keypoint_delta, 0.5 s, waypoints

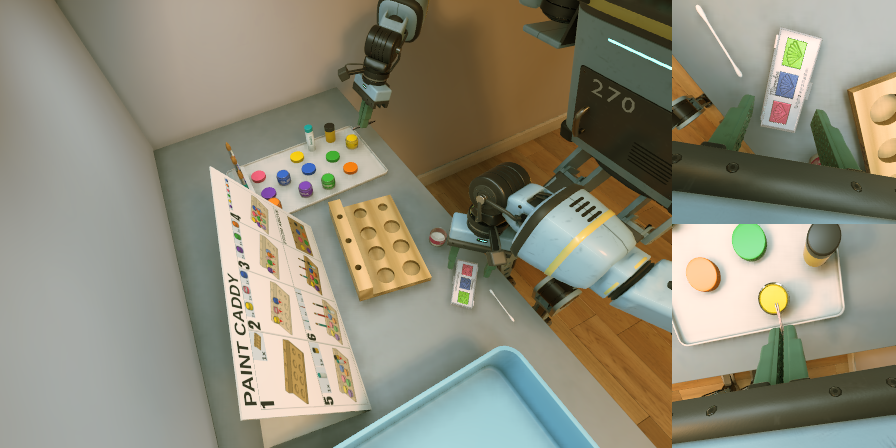R 26 614 803, -25 96 -11, -44 -1 90, 3. L 222 642 350, -4 99 -13, -95 1 32, 60. Base. Camera 683, -7 80 59, 100 8 0

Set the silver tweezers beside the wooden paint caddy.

R539513399537501481524501457 L500500500500501500500501500 B500500500
